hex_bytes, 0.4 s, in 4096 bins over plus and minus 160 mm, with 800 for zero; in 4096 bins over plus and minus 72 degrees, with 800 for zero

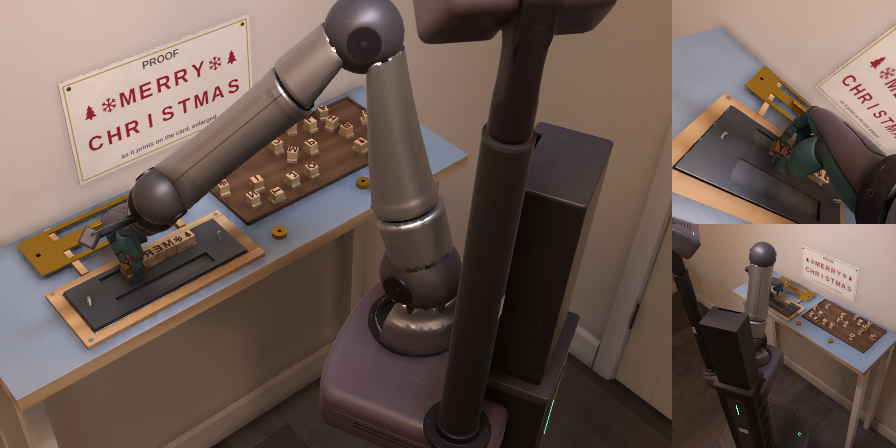R -305 983 1015, 0 100 2, -65 -2 76, 12, tips 16 28 124, 16 66 125, 7 43 71, -10 40 61, -22 40 55. Base. Camera 1013, 1 66 75, 100 -2 0

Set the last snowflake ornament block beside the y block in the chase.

7E5805762800800800DFC8008008008008008007FE7FD81880180182080B7F381F800800800
